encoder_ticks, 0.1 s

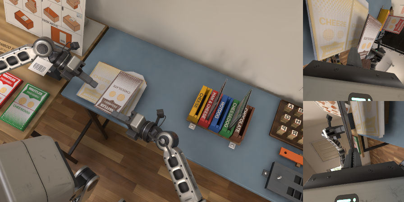R joints 67 34 -73 99 -46 42 -154, 415 72 95, -14 97 -22, 2 -21 -98, 4. L joints 75 72 -69 102 128 -64 34, 454 219 90, 17 -77 -62, 14 -60 79, 0. Torso joints 194. Base. Camera 254 -224 906, 32 26 -91, 63 -77 0
2810,2431,1222,3173,1530,2524,295,4,2898,2866,1260,3206,3501,1323,2438,0,194,0,0,2048

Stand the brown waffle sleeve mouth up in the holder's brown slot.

2841,2499,1254,3226,1545,2485,362,0,2910,2852,1266,3163,3498,1284,2426,15,195,0,0,2048
